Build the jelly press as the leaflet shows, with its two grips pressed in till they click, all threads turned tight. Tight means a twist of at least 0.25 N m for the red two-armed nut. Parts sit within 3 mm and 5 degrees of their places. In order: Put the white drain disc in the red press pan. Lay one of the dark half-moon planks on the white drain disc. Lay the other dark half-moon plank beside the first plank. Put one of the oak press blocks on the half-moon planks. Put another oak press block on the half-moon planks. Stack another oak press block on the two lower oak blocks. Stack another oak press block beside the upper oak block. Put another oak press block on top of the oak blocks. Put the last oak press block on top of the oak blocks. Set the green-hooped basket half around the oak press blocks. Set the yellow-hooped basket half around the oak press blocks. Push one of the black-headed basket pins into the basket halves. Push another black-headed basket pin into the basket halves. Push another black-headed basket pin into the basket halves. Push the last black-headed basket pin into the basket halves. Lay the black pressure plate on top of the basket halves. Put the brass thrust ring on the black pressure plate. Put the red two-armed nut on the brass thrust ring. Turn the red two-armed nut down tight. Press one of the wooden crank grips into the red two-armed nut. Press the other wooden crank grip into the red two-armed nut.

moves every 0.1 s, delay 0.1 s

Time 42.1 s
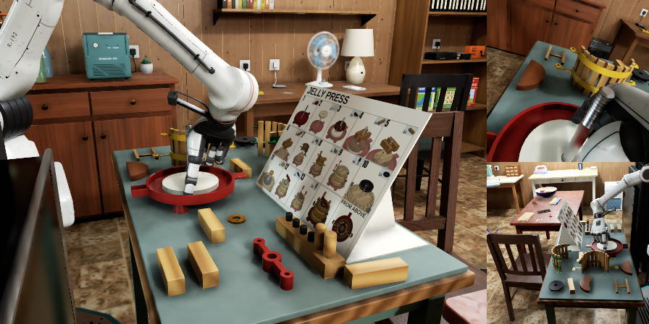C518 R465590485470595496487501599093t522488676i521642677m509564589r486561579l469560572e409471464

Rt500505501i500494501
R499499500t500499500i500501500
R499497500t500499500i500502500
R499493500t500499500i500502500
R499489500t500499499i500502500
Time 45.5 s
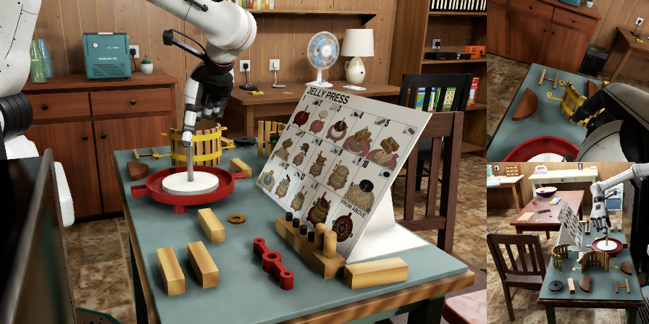C518 R464558489471596495487501599100t521484675i521648676m509562606r486557594l470555585e396464466

R497462537501498500500
R497467541501497500500
R497473546501497499500
R496479550501497499500
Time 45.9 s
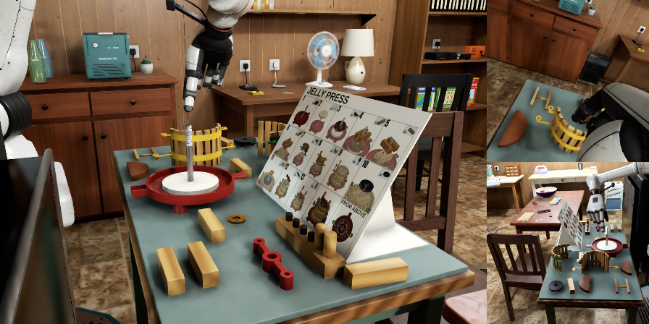C518 R464542506473596494483501599100t521484675i521648676m509562606r486557594l470555585e391462470

R496487551501498499500
R496495552501498499500
R497505552502497498500
R497513551502497498500
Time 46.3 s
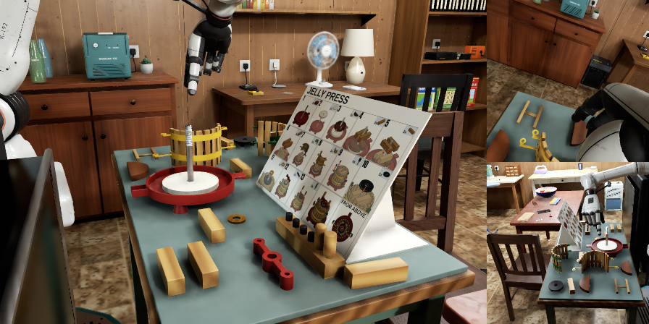C518 R462538529474596493479502598100t521484675i521648676m509562606r486557594l470555585e391462475

R497521549502498498500
R497528545502498498500
R498532542502498498500
R498535540502499498500
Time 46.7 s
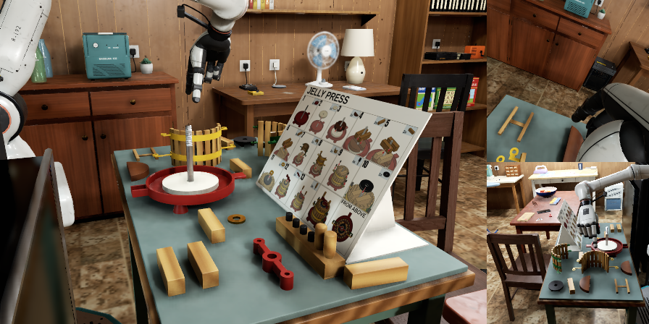C518 R461548550476597492474502597100t521484675i521648676m509562606r486557594l470555585e396465483

R498539538502499498500
R498541535502498498500
R498543531
R498545530503499498500
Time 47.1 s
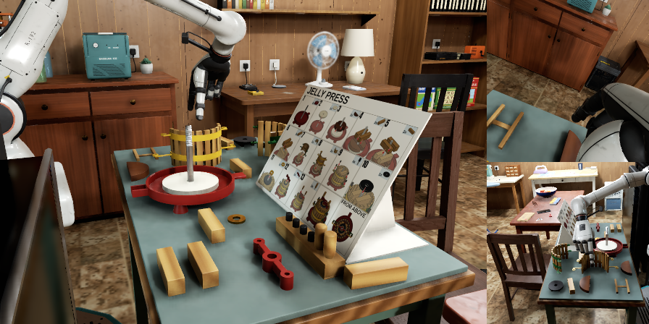C518 R460565566478597492471501596100t521484675i521648676m509562606r486557594l470555585e402470491

R499543528503499498500
R499541526502499498500
R499536522
R499529518501500498500
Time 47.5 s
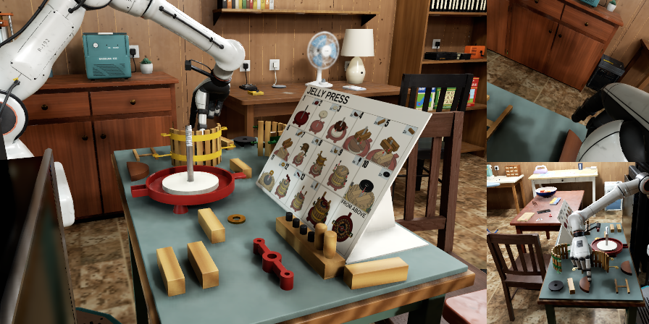C518 R460583579479598493469501595100t521484675i521648676m509562606r486557594l470555585e409478500

R500520512502500498500
R500514507
R500506502501500499500
R500501500
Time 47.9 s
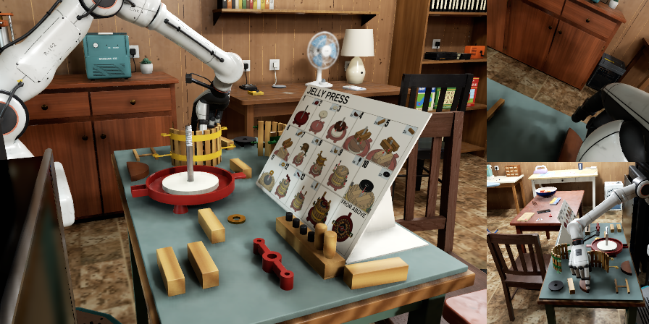C518 R460591584480598493469500595100t521484675i521648676m509562606r486557594l470555585e412482505

hold
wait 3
R500499498
hold
R500499498
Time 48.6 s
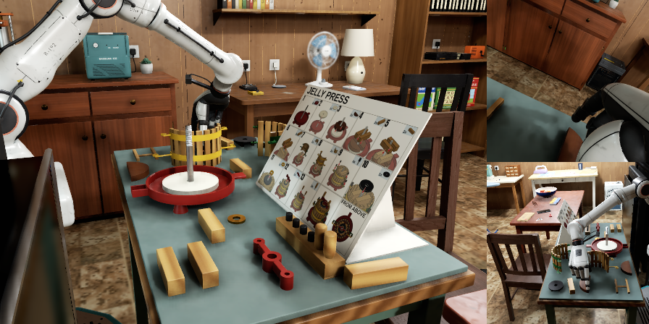C518 R460591584481598494469500595100t521484675i521648676m509562606r486557594l470555585e412482505

hold
R500499499
hold
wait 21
R502505501
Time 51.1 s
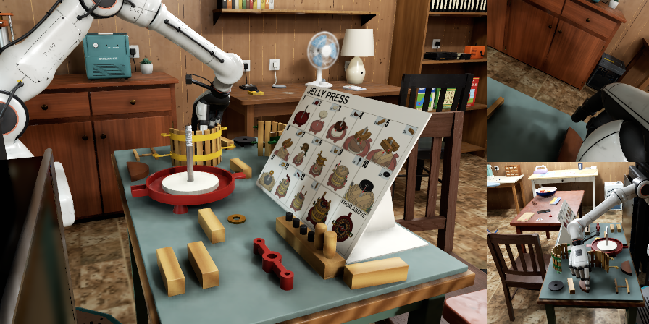C518 R460591584481598494469500595100t521484675i521648676m509562606r486557594l470555585e412482505

R504511503
R503514502
R501511500
R500506499
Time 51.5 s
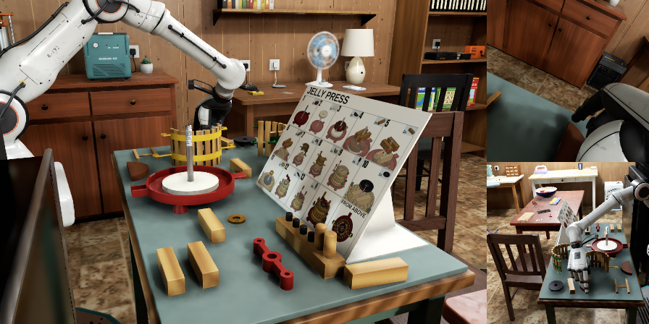C518 R461596585481598493469500595100t521484675i521648676m509562606r486557594l470555585e414485506

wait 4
R499499499
hold
hold
hold
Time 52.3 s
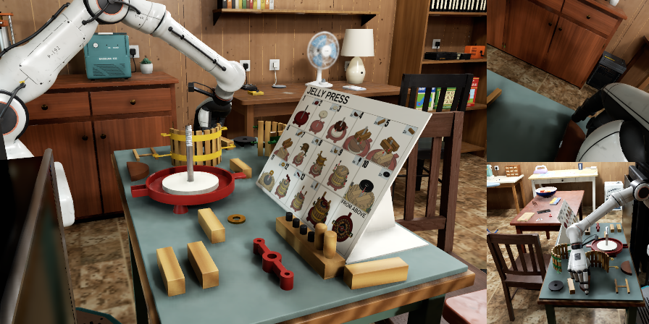C518 R461597585481598494469500595100t521484675i521648676m509562606r486557594l470555585e415486506

Rt500505502i500495502
Rt500509502i500488502
hold
Ri500497501
Rt500504501i500497501m500500499
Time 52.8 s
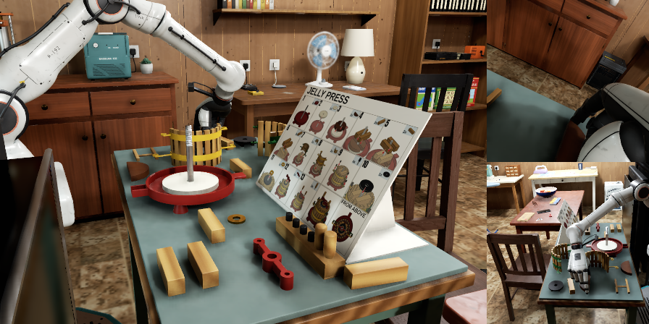C518 R461597585481598494469500595089t521490676i521640677m509562606r486557594l470555585e415486506

Rt500511503i500488503m500500496r500501496l500501497
Rt501518504i501479503m500499495r500500496l501501496
Rt501520504m500500495r500500496
Rm500500495r500500496l501501496
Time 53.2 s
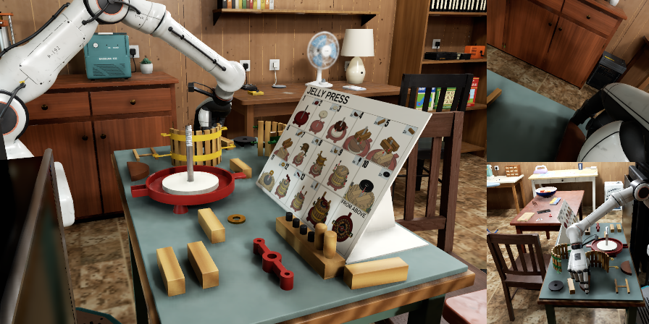C518 R461597585481598494469500595087t521491677i521638679m509561601r486557590l470556581e415486506

Rt500520503m500500495r500500496
Rm500500496r500501496l500501497
R500499499501499500500m500500496r500501496l500501497
R500494499i500481503m500500496r500501496l500501497
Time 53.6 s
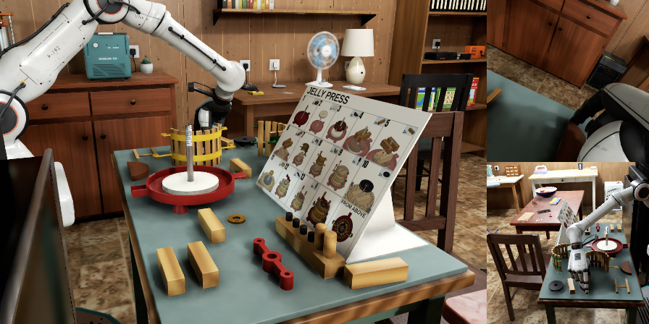C518 R461597585481598493468500595087t521492677i521639678m509562596r486558586l470558578e415486506

R500487499
R499477498m500501496r499501497l500501497
R500469496500500499500
R501461491
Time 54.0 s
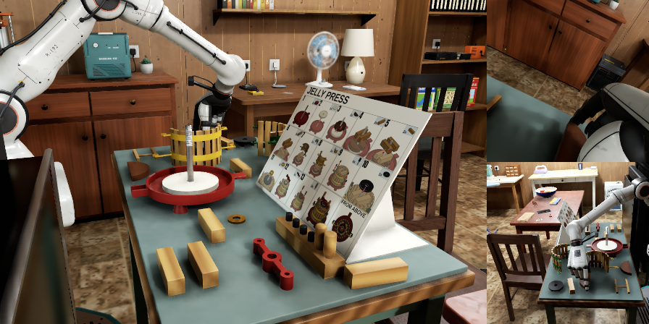C518 R461590585481598494468500595087t521492677i521639678m509562591r486558582l469559574e413484505

R502455486501500498500m500501499r500502498l500500499
R504454480501500497500
R506455474501499496500
R507459468501499496500
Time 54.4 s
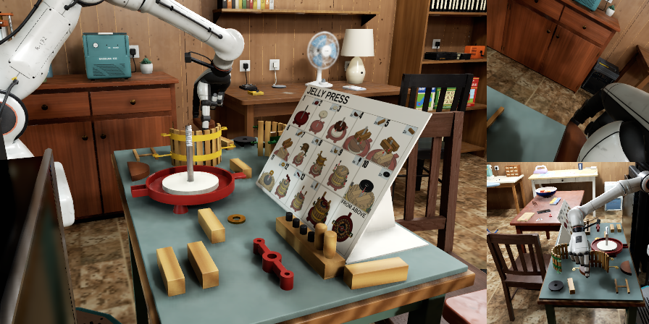C518 R463572578486599496468499595088t521492677i521639678m509564589r486560580l469559573e407476499

R508463464501499496500
R509469461501499495500
R509474461502499494500
R508480463501499495500
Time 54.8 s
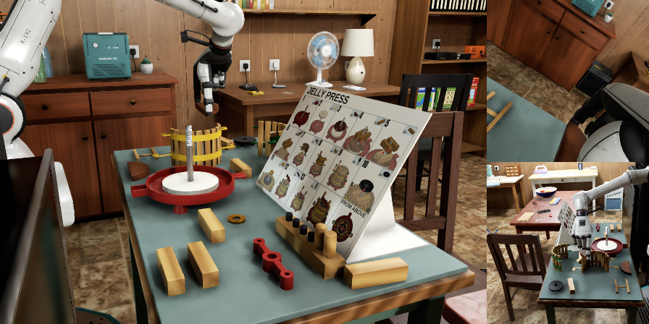C518 R467557563494600499467499594088t521492677i521639678m509564589r486560580l469559573e399468489

R507486468501499496500
R506491476500499496500
R504495483
R502497491499500499500
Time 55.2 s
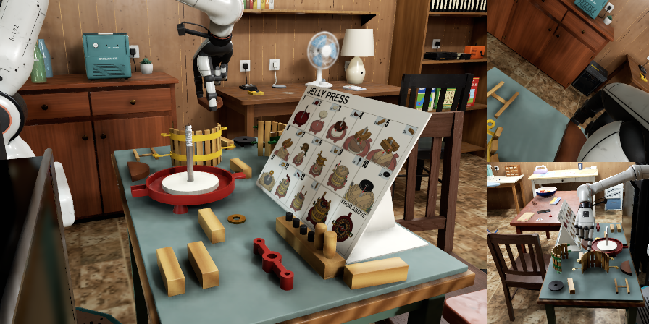C518 R471551551501600501466499594088t521492677i521639678m509564589r486560580l469559573e394464482

R500499496
hold
R499499499
hold
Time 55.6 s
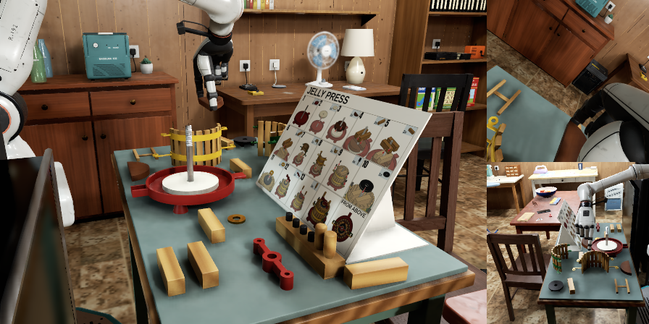C518 R471551550501600500466500594088t521492677i521639678m509564589r486560580l469559573e393464482

B496496500
B486487500
B473476500
B465468501
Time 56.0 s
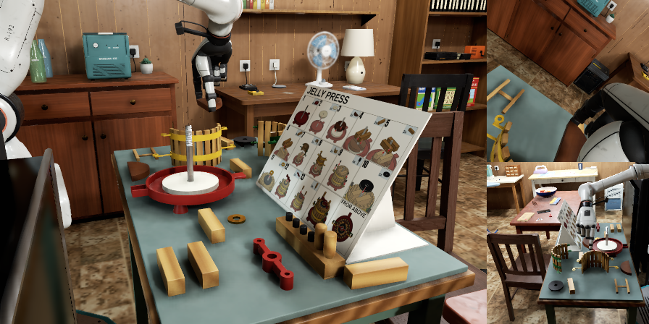C518 R470552545501600500466501594088t521492677i521639678m509564589r486560580l469559573e392464479

B463466501
B466470501
B475477500
B486488500
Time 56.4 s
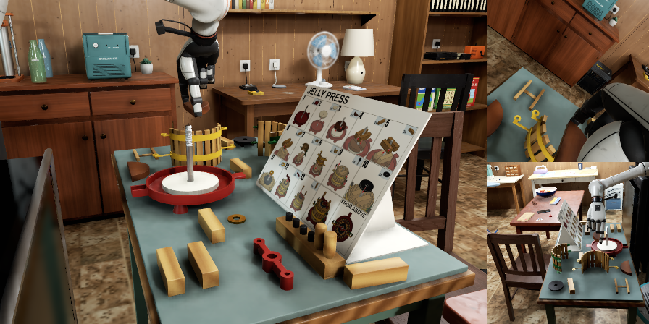C518 R462551525501600500466500594088t521492677i521639678m509564589r486560580l469559573e385464459

hold
R500500502500500500500
hold
hold
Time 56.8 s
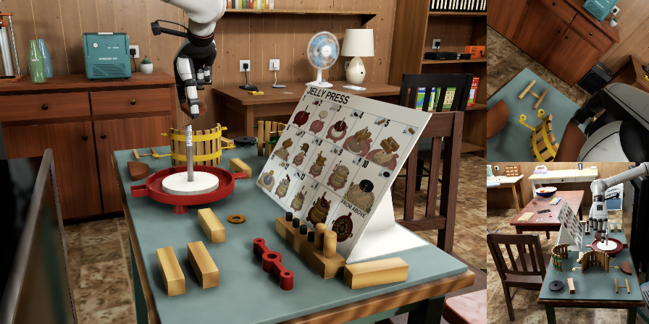C518 R461551523501600501466500594088t521492677i521639678m509564589r486560580l469559573e383464455

hold
hold
R500499499
R506502498500500501500
R514507496
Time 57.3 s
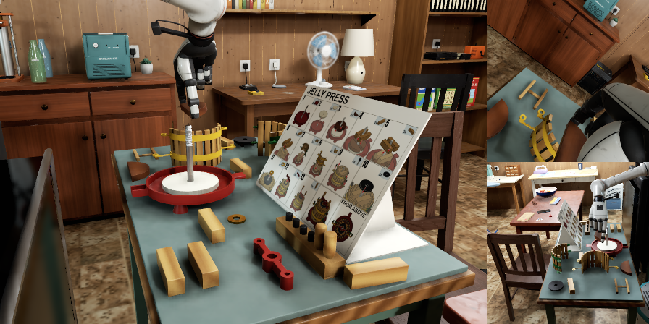C518 R461551523501600501466500594088t521492677i521639678m509564589r486560580l469559573e384464455

R525512495499500502500
R531516492498500504500
R534523484498499505500
R533529476498499505500
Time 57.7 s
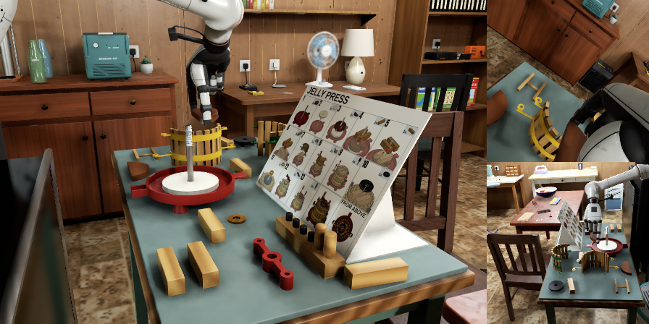C518 R471556521497600499466500594088t521492677i521639678m509564589r486560580l469559573e394470458

R522532466498500506500
R508531459498500506500
R494527456498500505500
R485523458498499504500
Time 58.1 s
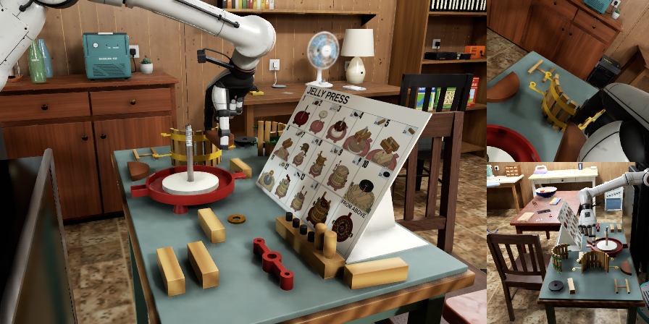C518 R480570507487599496465499594088t521492677i521639678m509564589r486560580l469559573e408479456

R481518464498499503500
R483513472498500502500
R487509480498500502500
R491506487
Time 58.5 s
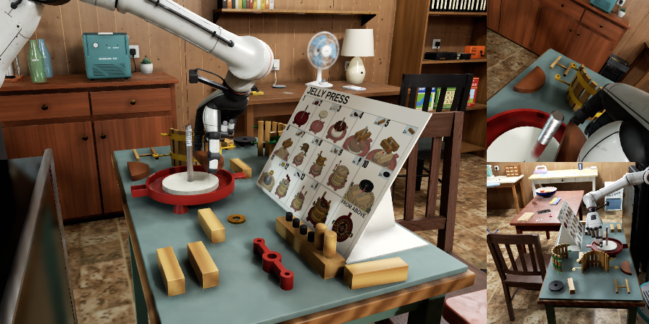C518 R474579491483598494464499593088t521492677i521639678m509564589r486560580l469559573e407477451

hold
R498499498
hold
hold
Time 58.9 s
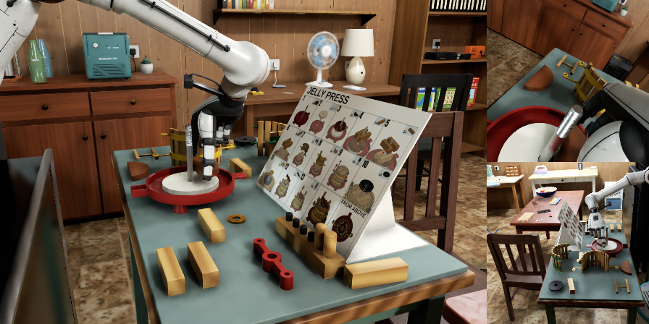C518 R471581488481598493464500593088t521492677i521639678m509564589r486560580l469559573e407477450

hold
hold
R499499501
hold
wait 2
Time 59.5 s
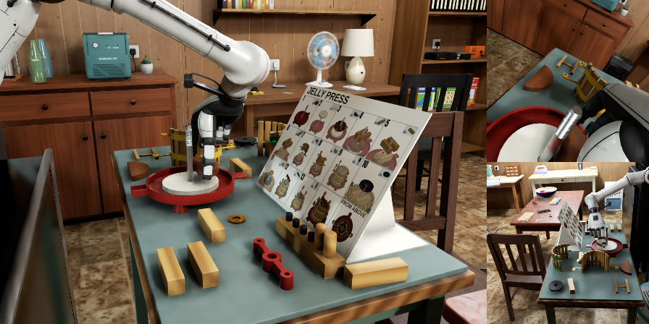C518 R471581488481598493464500593088t521492677i521639678m509564589r486560580l469559573e407477450

R498503499
R497508498
R497511497
R498511498
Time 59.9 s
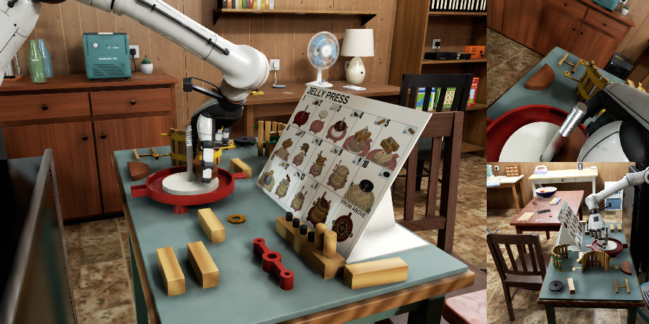C518 R471583488481598493464500593088t521492677i521639678m509564589r486560580l469559573e407477450

R498508498
R498505499
R499502500
hold
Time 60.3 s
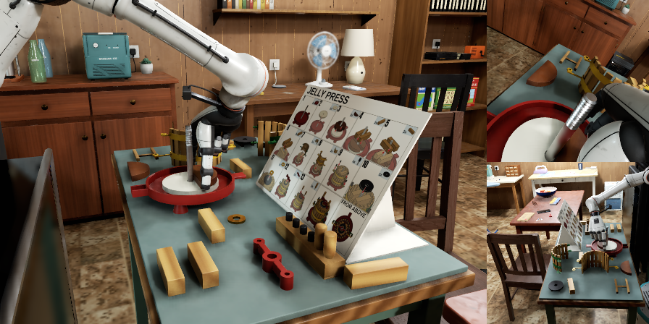C518 R470586487481598493464500593088t521492677i521639678m509564589r486560580l469559573e408478450

hold
Rt500514502i501486502
Rt500505501i500495501
R499499499t500499500i500501500
R499497499t500499500
R499491499t500499500i500501500
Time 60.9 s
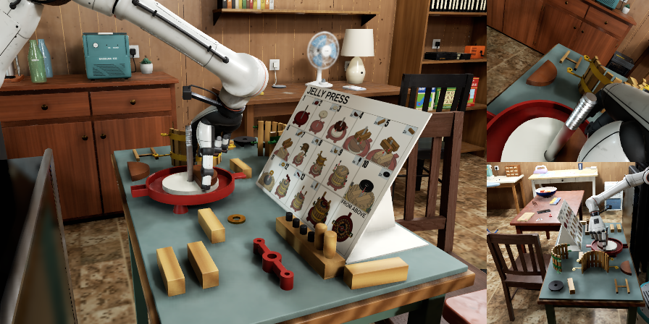C518 R471586487481598493464500593090t521490677i521641678m509564589r486560580l469559573e408478450

R499483500t500499500i500502500
R499473500t500496499i500506498m500499502r500499502l500499502
R499465500500500501500t500496499m500499508r500496504l500500504
R497457500t500496499i500505499m500499508r500498509l500499505
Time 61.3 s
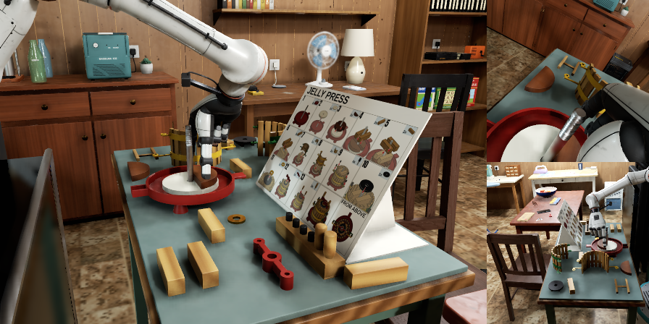C518 R470578487482598493464500593095t521488676i521645677m509563590r486559581l468559574e405476450

R491454500m500500509r500499506l502496506
R475465502i501501500m500500508r500500504l502497505
R459482505m500500507r500500503l501499505
R450500507r500500503l500501504
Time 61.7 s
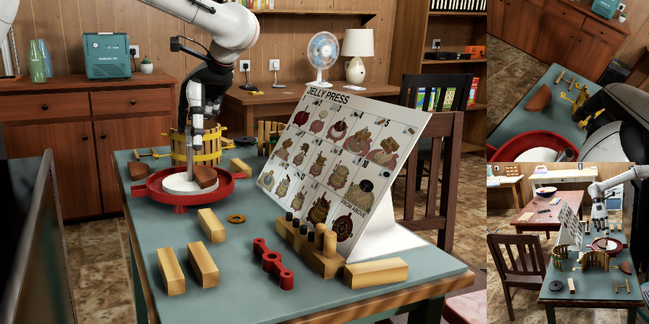C518 R463562488481598493464500593099t521485675i521648676m509562602r486557588l470555580e397470449

R449511508r500500503l500500503
R450516511r500500503
R451518515r500500503l501499501
R453519521
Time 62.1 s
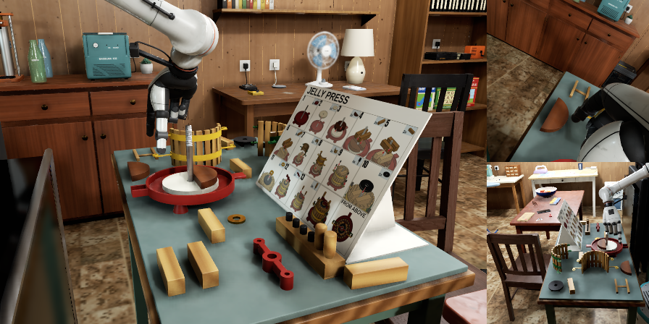C518 R442567492481598493464500593099t521485675i522648676m509562605r486557592l470556584e380462448

R457520525
R463521531
R469521536501501500500
R478520540
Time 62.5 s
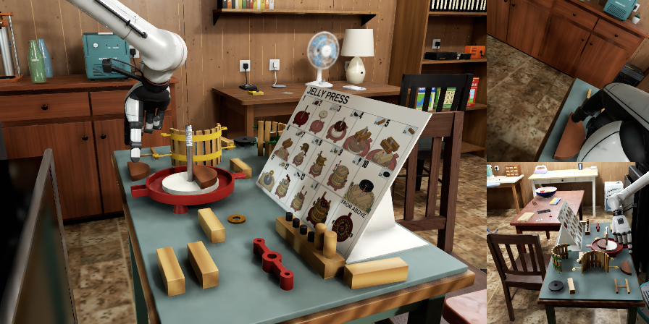C518 R424576504481598492464501593099t521485675i522648676m509562605r486557594l470555585e371460449

R484519542
R490516537
R495512531
R498508522
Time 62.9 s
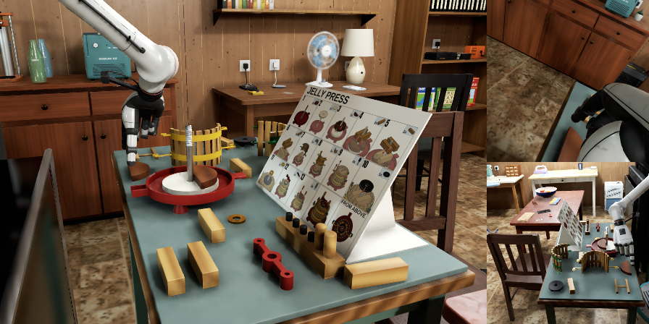C518 R418583521481598492464501593099t521485675i522648676m509562605r486557594l470555585e374461454

R499505514
R499503506
hold
hold
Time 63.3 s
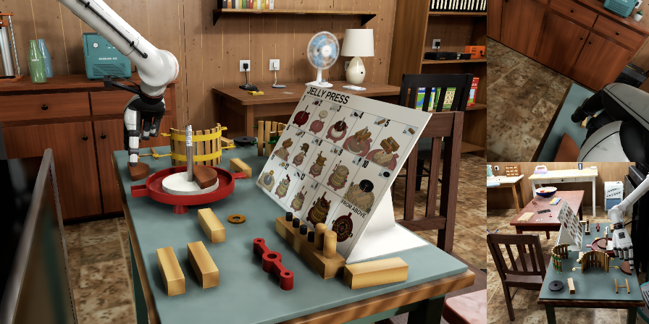C518 R418586527481598493465500594099t521485675i522648676m509562605r486557594l470555585e376462458

R500499499
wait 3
R501499499
hold
hold
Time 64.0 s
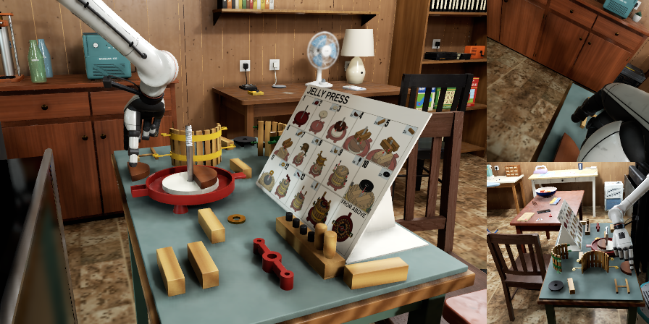C518 R418586527481598493465500594099t521485675i522648676m509562605r486557594l470555585e376462458

hold
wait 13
R500506500
R501514500
R501519500
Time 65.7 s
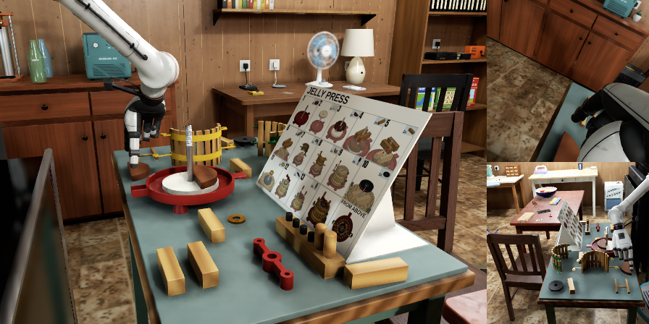C518 R418588527481598493465500594099t521485675i522648676m509562605r486557594l470555585e377462458

R501520499
R500517499500500499500
R500512499
hold
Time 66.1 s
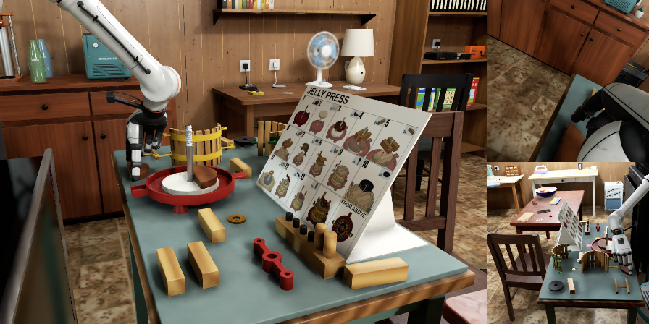C518 R418596527481598493465500594099t521485675i522648676m509562605r486557594l470555585e382465461

hold
hold
R499499499500500500500
hold
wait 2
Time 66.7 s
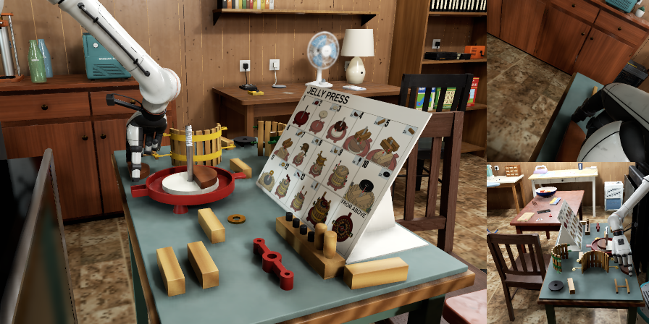C518 R418597527481598493465500594099t521485675i522648676m509562605r486557594l470555585e382465461

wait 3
Rt500506502i500493502
Rt500509501i500489502
Rt500508501
Rt500503500i500499500
Rt500506502i500494502r500500499l500500499
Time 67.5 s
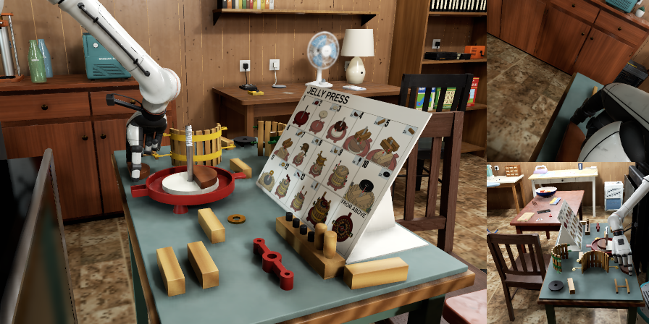C518 R418597527481598493465500594089t521490676i522640678m509562605r486557594l470555585e382465461

Rt500513503i500486503m500500496r500500496l500501497
Rt500520504i500478504l501500496
Ri500480503m500500495r500500496l501501496
Rt501520503m500500496r500500496l501501496
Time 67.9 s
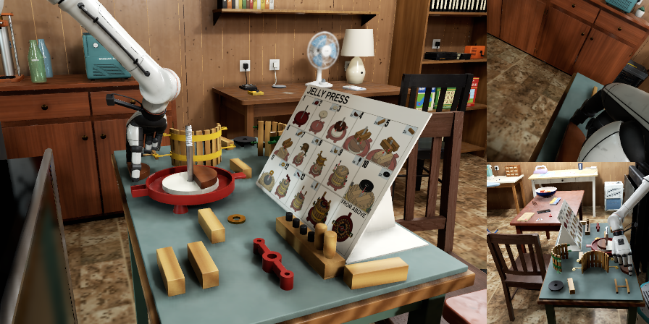C518 R418597527481598493465500594088t521492677i521639679m509562601r486557590l470556581e382465461

R500500500m500500496r500500496
Rm500500496r499501496l500501497
Rt500520503m500500496r499501496l500501497
R500493499m500500496r500501496l500501497
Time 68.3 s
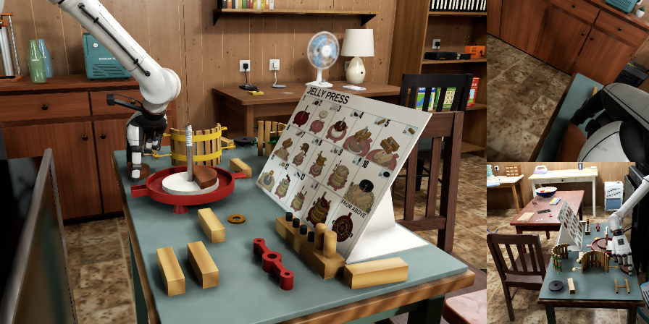C518 R418597527481598493465500594088t521492677i521639679m509562596r486558585l470557577e382465461

R499485499500501500500m500500496r500501496l500501497
R499478495498505500500m500500496l500501497
R499475489496511500500
R500478486496515500500m500501497r499502498l500501498
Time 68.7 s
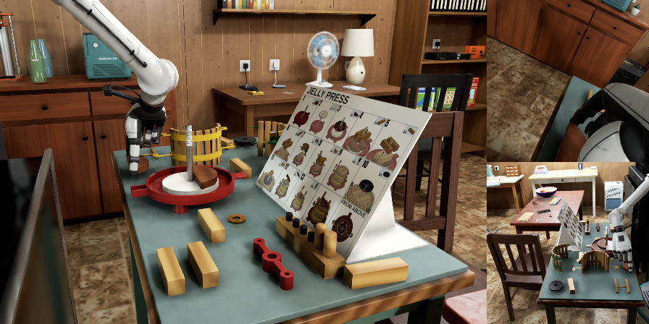C518 R418590525481598492470502595088t521492677i521639679m509563591r486558581l469559573e379463459

R500485484495517500500
R499491484495518501500
R499492484495518501500
R500492484494518500500
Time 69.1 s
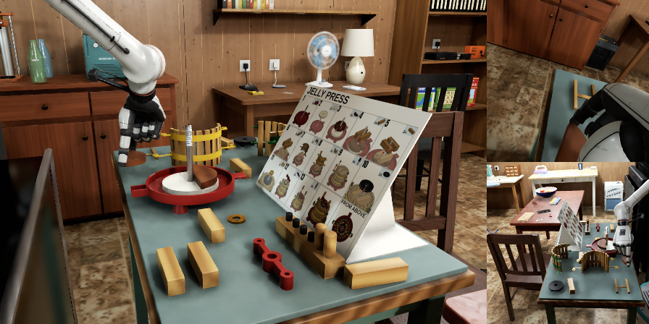C518 R418584519478597491496508600088t521492677i521639679m509563589r486560579l469559572e368459451

R501492484494518500500
R501493485495518500500
R501494485496518500500
R502494485496518501500
